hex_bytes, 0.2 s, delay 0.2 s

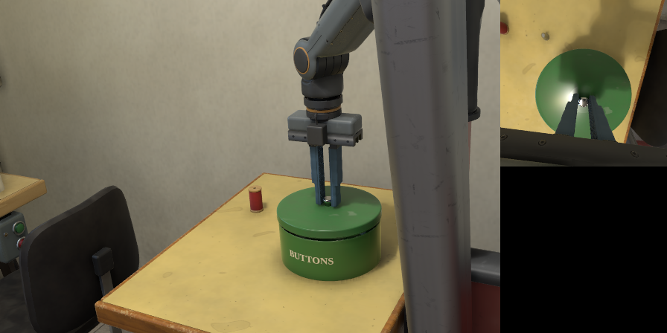R 105 504 1076, 0 100 0, 87 0 -49, 20. Camera 629, -3 37 93, 100 9 0

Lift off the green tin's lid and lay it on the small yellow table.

8037FD7C8800800800FFF
